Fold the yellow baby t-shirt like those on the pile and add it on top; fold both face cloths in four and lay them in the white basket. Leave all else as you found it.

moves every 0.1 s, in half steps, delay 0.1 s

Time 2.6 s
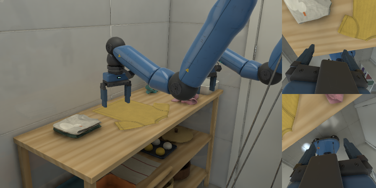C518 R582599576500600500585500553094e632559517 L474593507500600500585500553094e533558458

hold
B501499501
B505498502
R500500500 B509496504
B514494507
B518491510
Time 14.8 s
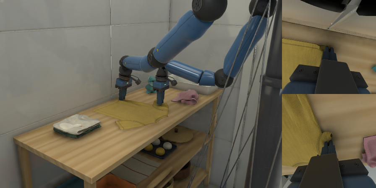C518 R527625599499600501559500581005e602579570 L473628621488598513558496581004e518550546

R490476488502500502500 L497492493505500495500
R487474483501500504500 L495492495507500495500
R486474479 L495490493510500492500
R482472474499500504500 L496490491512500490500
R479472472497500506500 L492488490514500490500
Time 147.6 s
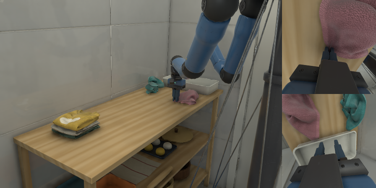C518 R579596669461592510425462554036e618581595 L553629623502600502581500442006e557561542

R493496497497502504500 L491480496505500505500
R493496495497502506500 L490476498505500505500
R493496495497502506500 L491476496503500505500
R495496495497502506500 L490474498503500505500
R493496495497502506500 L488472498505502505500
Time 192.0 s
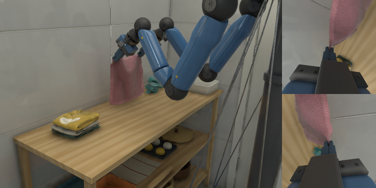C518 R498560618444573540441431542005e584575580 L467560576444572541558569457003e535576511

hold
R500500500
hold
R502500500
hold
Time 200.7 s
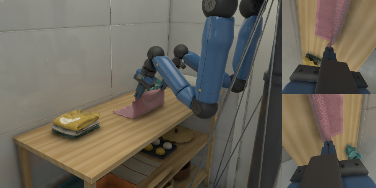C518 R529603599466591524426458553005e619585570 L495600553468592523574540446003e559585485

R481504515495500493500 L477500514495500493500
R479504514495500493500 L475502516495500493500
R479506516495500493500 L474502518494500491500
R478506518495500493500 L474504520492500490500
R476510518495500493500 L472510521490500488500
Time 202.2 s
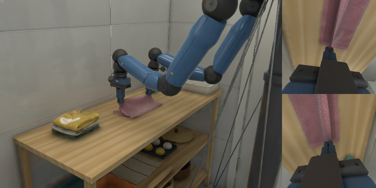C518 R511616613489599508419486558005e591578581 L474614569502600498581497441003e529572514

R490516508497500495500 L488520510492500490500
R493514507497502495500 L490516508494500491500
R493514505497502495500 L491516506494500491500
R493514505497500495500 L491514506493500493500
R495512505497498495500 L493514505495500493500
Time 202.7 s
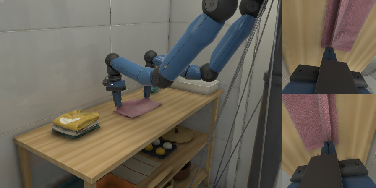C518 R509621615493600505419492559005e587575583 L471620571512599491580485442003e522566520

R497512504 L495514503495500493500
R497512504498500498500 L495512503495500493500
R498510502497502495500 L497510504495500493500
R498508502 L498510502495500493500
hold
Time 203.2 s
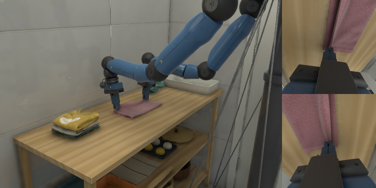C518 R507624616497600502419496559005e584574585 L470623572518597487579477443003e517560524

R500502500
hold
hold
L500500500
hold
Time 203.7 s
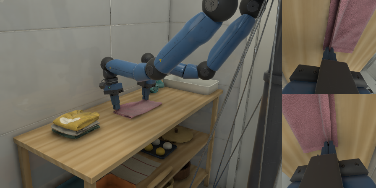C518 R507625616497600502419496559005e583573585 L470624572519597486579476443003e516559525

R500502500 L500504500
R500504500500500500505 L500506500500500500510
R500504500 L500504500500500500507
R500500500500500500513 L500500500500500500515
R498498502 L500498500
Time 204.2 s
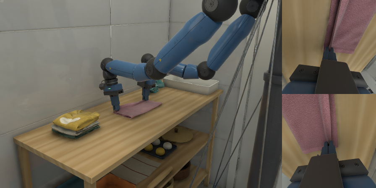C518 R507626616497600502419496559009e583573585 L469625572519597486579476443003e515559525

R495498503500500500509 L498496502500500500515
R495498503
R495496503500500500507 L497496504500500500505
R495494503 L495496503
R495494503500500500506 L495494503500500500505
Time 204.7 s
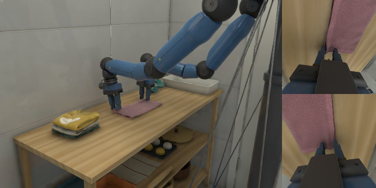C518 R506625617497600502419496559032e582573586 L469624573519597486579476443028e515558526

R497494504 L498494502
R498494502500500500503 L498492502
R498488502 L498486502503500505500
R498482502 L496482501507500507505
R500476502 L498478500506500509500
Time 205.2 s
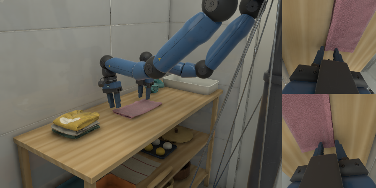C518 R505623617497600502419496559041e581572586 L468621574517598488579479442038e515558526

R502474500500500500504 L496472499506498509500
R500472502 L498474500506498509500
R502474502500498500500 L498476500506498509500
R503478505502494502500 L499480496506494511500
R505482505503490505500 L499482494506488511503
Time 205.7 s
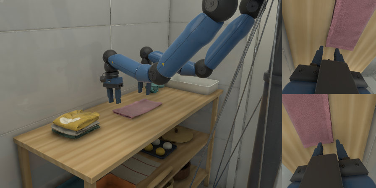C518 R505616618497600502418496558045e580571587 L467615574508599494582490443038e519563522

R507484505503490507500 L500486490506486511500
R511484508503488507500 L499486486506486513504
R514486511503488507500 L499486482506484513500
R516486513503488507500 L500488480506484511505
R517486515505488507500 L498488475506486511500
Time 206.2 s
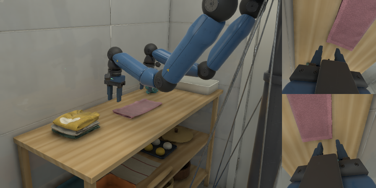C518 R508612620490599505413489549045e584573586 L467611570497600500589503455043e524569516

R519488518505490507500 L499488473506486513500
R523488519503490505500 L500490469506484513500
R525490519503488505500 L500492465506484511500
R527490521503488507500 L501494464506486511500
R527494521503490507500 L502496466504486511500
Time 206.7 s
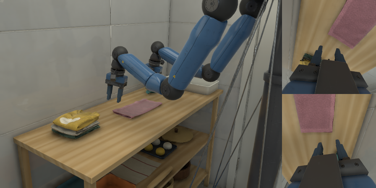C518 R514609625484598507409482538045e590576586 L466608562485599505594516469043e531575509

R516496513503494505500 L502498478
L499500494502498502500
L498500500
hold
hold
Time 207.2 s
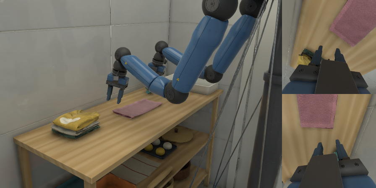C518 R517608628481598507408479534045e593578586 L466608558480598506594521473043e535578505

hold
R502498500 L502500500
hold
L502500500
hold
hold
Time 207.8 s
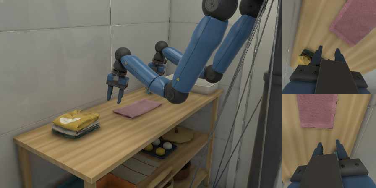C518 R517608628481598507408479534045e593578586 L467608558480598506594521473043e535578505

hold
B498504496
B495512488
B491520480
L499498496 B488528473
B485535466
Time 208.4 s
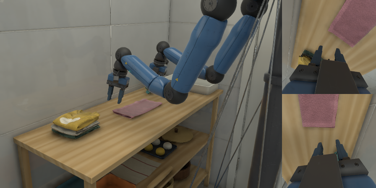C518 R520608627481598508410479538045e595578582 L467608559480598506593521470043e533578502

B484541460
B482544456
B481546454
B481548452
B481548452
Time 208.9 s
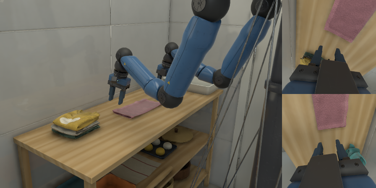C518 R531608615482598511416479551045e599578560 L469608556482598510588521456043e526578491

B482546453
B482543456
B484539461
B486534467
B489527473
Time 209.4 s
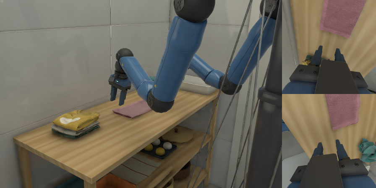C518 R542608601484598514426479564045e600578536 L471608553484598513579521442043e516578480

B492519480
B495511488
hold
hold
hold
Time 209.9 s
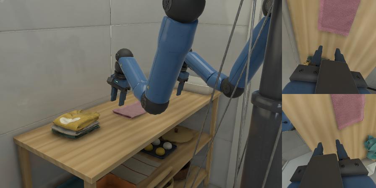C518 R546608595485598515431479569045e599578526 L471608553485598514575521437043e512578476

hold
hold
hold
hold
hold
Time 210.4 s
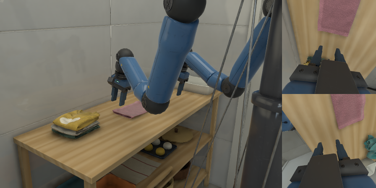C518 R546608596485598515431479569045e599578527 L472608553484598514575521437043e512578476

hold
R494500501498506502500 L502500509498506500500
R486500499497512504500 L505500517498512502503
R484500499497516504500 L505500519498516502500
R484500497497516504500 L505500519496516501500
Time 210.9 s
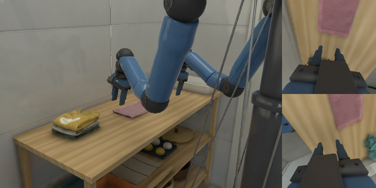C518 R545608596485598514434479572045e598577527 L472608555485598513572520434043e512577478

R484500499497516506500 L506500521496516501500
R484500499497516506503 L508500522498518502500
R482500499495518505500 L508500522498520500500
R480500498495520505500 L505498525496520499500
R480500498497520506500 L505500525496520501500
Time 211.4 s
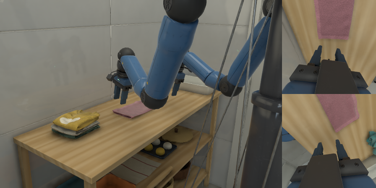C518 R540608596483598513448479583045e597576528 L474608561486598513559519422046e511575483

R478500496497522506500 L507500526496522501500
R476500496495524507500 L509500528496524501500
R476502496495524507500 L511500530495526503503
R477502494495526507500 L511502528495526503500
R475500493494526509500 L509502528496528501500
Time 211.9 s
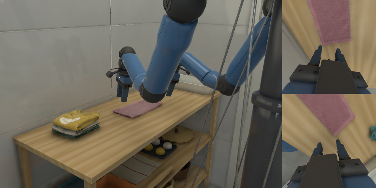C518 R534608595480597513468481593048e594576528 L476608568487599511540515410046e510571489

R475500493494528509500 L511502528494528501500
R475502493495528507503 L511500530494528501500
R473502491495530507500 L511500528494530501500
R474502489494530509500 L511500528496530501500
R476502489495526507500 L513502529496530499500
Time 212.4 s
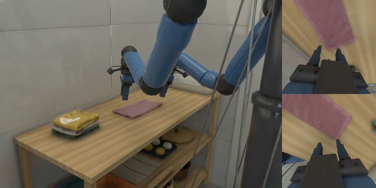C518 R527609593477596514495484599050e592575528 L479609576489599508514510402049e510566497

R476502489493524503500 L513502527494528497500
R476502489494522501500 L511502527494526497500
R476502487496522501500 L510502524496526497500
R478502488495522503500 L510502522496526497500
R478502486495520503500 L510502522497524495500
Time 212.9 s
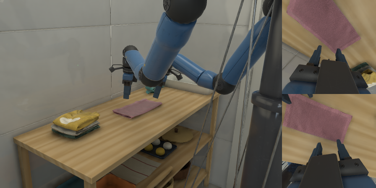C518 R520610590477596515519490598051e589574527 L482610584493600506488505401049e509560504

R478502488496520501500 L510502522497524495500
R478502488496520501500 L508502520496522497500
R480504488496518501500 L509502518496522497500
R484504489498516502500 L509502516496520497500
R484502487497516504500 L508502514496518497500
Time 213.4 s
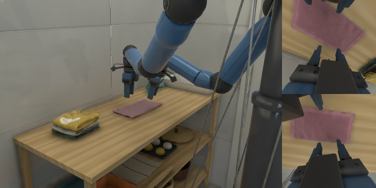C518 R514611586478596515538494592051e586573527 L484611590497600503466502406049e508553511

R484502487495516503500 L508502514498518498500
R486502489496514501500 L506502513498518498500
R488500490498512502500 L506502511498516498500
R488502490498512502500 L506500511498514498500
R488502490498512502500 L506502509496514497500
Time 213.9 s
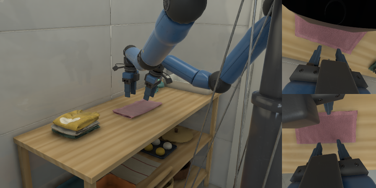C518 R510611583478596515550498586051e584572526 L486612594500600501451501413049e507546516

R487500492498512500500 L506500509498514498500
R491502492498510500500 L505500507498512500500
R495502493498506502500 L503502505498508500500
hold
hold
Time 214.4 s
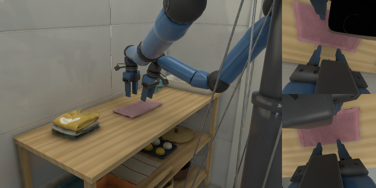C518 R507612581479597515558500581051e582572526 L488612596501600499441500419049e507538521

hold
R500500500
R500510500e498510500 L500510500e500514498
R500526500e498526500 L500526500e500530498
R500538500e500540500 L500540500e500542498
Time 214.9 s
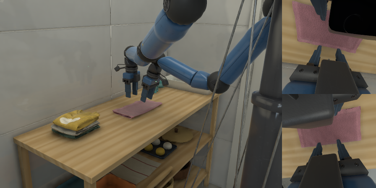C518 R507614581479597515559500581051e582573526 L488614596501600499441500419049e507539521

R500542500e500542500 L500542502e500544500
R500538500e498540500 L500536500e500542498
R500524500e498526500 L500522500e500530498
hold
L500500498
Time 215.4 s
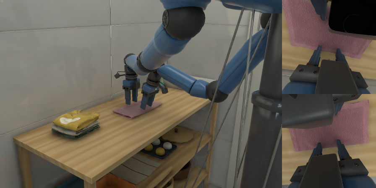C518 R507623581479597515559500581051e582583526 L488623596501600499441500419049e507550520

hold
hold
hold
R500504498 L500504500
R500510498 L500510500
R502516498 L500514500
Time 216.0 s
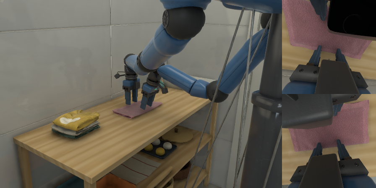C518 R507623581479597515559500581051e582583526 L488624596501600498441500419049e507550521

R502518498500502498500 L500518498
R502516498 L500518498502498500500
R498510500500500500497 L500510498
L500504498500500500500
L500504498
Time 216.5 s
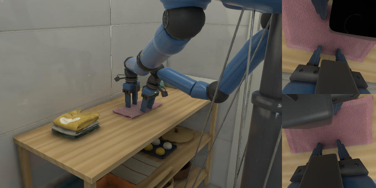C518 R507627581479597515559500581051e583583525 L488627596501600499442500419049e507549521

R500504500500500500496 L500506500
R500506500 L500506500
R500506500500500500503 L500506498
hold
L500508500
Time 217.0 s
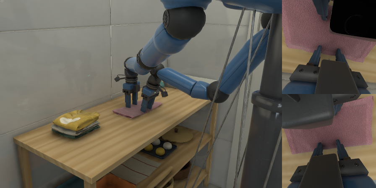C518 R507627581479597516559500581047e583583525 L488628595501600499441500419049e506547522

R500506500
R500508500
hold
R500508500498500500496 L498508498500500500495
hold
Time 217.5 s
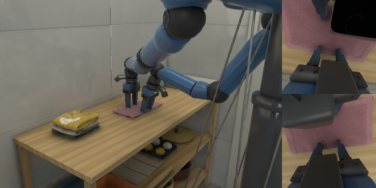C518 R507627581479597516559500581050e583583525 L488628596501600499441500419049e506546522

hold
L500510500
hold
hold
R500508500500500500495 L500508498500500500496
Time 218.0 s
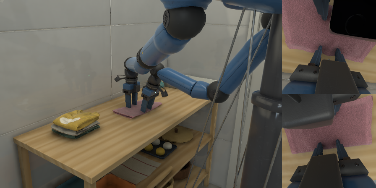C518 R507627581479597516559500581046e583583525 L488628596501600499441500419045e506546522

hold
L500510498498500500497
hold
hold
hold
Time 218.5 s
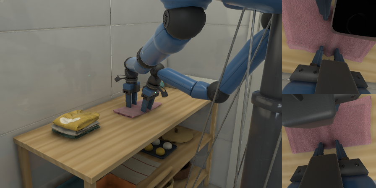C518 R507627581479596516559499581042e583583525 L488628596501600499441500419038e506546522

R500510502498500498495 L500510498500500498497
hold
R500508500
hold
R500508500500500500495 L498510498498500500496
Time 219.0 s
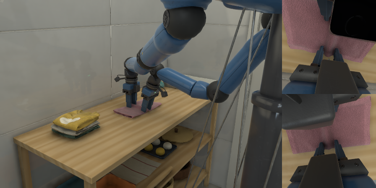C518 R507627581480597516559499581037e582583525 L488628596501600500441501419036e506547522

hold
L500510498500500500497
R500510502498500500500
R500510500498500500495 L500510498498500500497
R500508500
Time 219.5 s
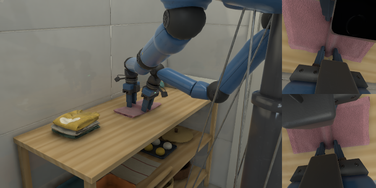C518 R507627581479597516559499581032e583583525 L488628596501600500441501419030e506547522

hold
hold
R500510500498500500495 L498510498500500500495
hold
L500512498
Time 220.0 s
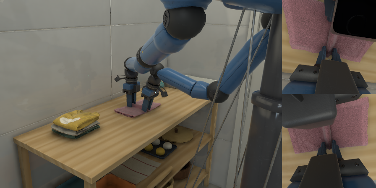C518 R507627581479597516559500581023e583583525 L488628596501600499441500419023e506546522

hold
R500508500500500500495 L500510498498500500495
R500510500
hold
hold
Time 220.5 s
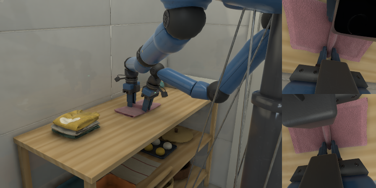C518 R507627581479596516559500581019e583583525 L488628596501600499441500419019e506545523

R500510502498500498491 L498510498500500498490
R500510500498500498491 L500510498500500498490
R500510500498500500494 L498510498500500500493
R502510500498500500494 L498512498498500500493
R502510500498500500494 L500510498498500500493
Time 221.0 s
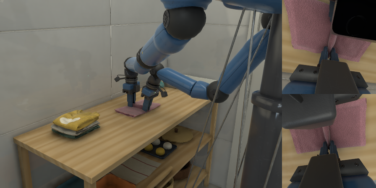C518 R507627581479597516559500581011e582583525 L488628596501600500441501419013e506547522

L499510496498500500494
R500510500 L498510498500500500495
L498512498500500500495
L498510498498500500495
L498510498498500500495
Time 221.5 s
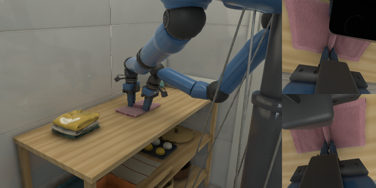C518 R507627581479597516559500581009e582583525 L488628596501600500441501419009e506547522

hold
hold
hold
hold
hold
R500506500500500498500 L498506498
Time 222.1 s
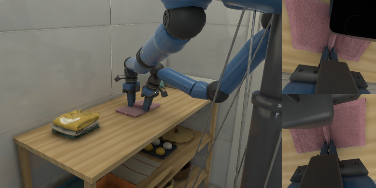C518 R507627581479597516559500581009e582583525 L488628596502600500441501419009e506546522

R500502500 L498500498500500500500
R500496500 L498496498
R502492500502498500500 L499492496502500500500
R502488500 L498488498
R502484498502500498500 L500486498
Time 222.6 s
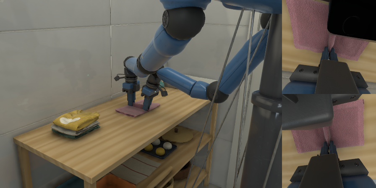C518 R507626581480596517558498581009e583583525 L488626595502600501441502419009e507551519

R500482500 L500480500502500498500
R500482500502500498500 L500482498
R502480500 L498480498502500500500
R502478500504500499500 L500478500502500500500
R502476500504500499500 L500476500502500498500
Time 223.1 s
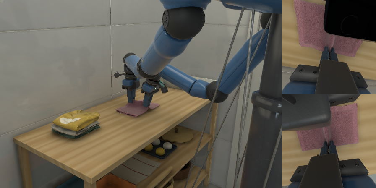C518 R507621581481596519559496581009e582583525 L487621595502600503441503419009e507555517

R500474500504500499500 L500474500505500497500
R500472500507500497500 L500472500507500495500
R500470500511500494500 L500470500509500494500
R502468500513500494500 L502468500509500494500
R502464502513500494500 L502466502511500494500
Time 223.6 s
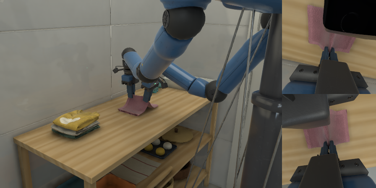C518 R507614581483595525558489581009e581583524 L488614595506599509442511419009e506559514

R502464502513498494500 L502464502512500492500
R502462502513498494500 L502462502512500492500
R504464503513500494500 L503462505510500492500
R504464503514500492500 L503464505510500492500
R504464503514500492500 L503466505512500492500
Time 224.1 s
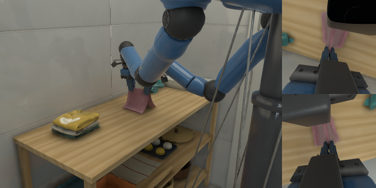C518 R508604582488592537557476579009e578582523 L488603596513597518443523421009e505562511

R504466503514500492500 L504468503514500490500
R503468505514500490500 L503468505514500490500
R503468505514500490500 L503468505512500490500
R503470505514500492500 L503470505512500490500
R505472505512500492500 L505472505512500492500
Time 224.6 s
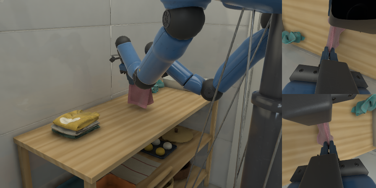C518 R509595583494588548554462575009e575580522 L489595597521593530446537424009e503564509

R505474505512500492500 L505474507512500492500
R505474505512500492500 L505476507512500492500
R505476505512500492500 L503478505510500492500
R505478505509500494500 L503478507509500494500
R503480507509500494500 L505478507509500494500
